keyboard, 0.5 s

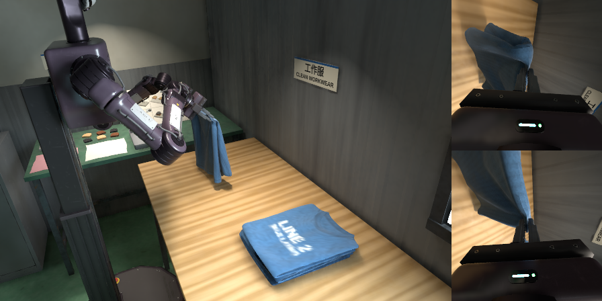R -101 482 1326, 65 71 28, 65 -71 28, 6. L -176 483 1500, 65 71 28, 65 -71 29, 5. Base. Camera 842, -3 44 90, 100 6 0

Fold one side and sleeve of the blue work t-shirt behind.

R> a35 f50 s10 k1 j2 x6 L> a33 f50 s11 k1 j2 x2
